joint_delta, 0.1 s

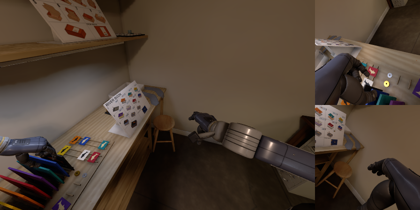R joints 73 87 -78 134 46 -72 65, 451 -218 283, 34 0 -94, 94 0 34, 96, tips 15 -12 123, 21 106 124, 4 106 125, -13 107 122, -28 104 102. L joints 80 65 -54 82 92 -103 -59, 413 421 214, 0 0 -100, -53 85 0, 21, tips 15 -22 125, 15 -72 126, 6 -44 74, -10 -40 67, -21 -39 60. Torso joints 605. Base. Camera 120 -9 665, 82 -9 -57, -11 -99 0

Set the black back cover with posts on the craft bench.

R500500500501500499501500t500500500 L501500500500500500500499t500500500i500500500m500500500r500501499l500500500 B557481514
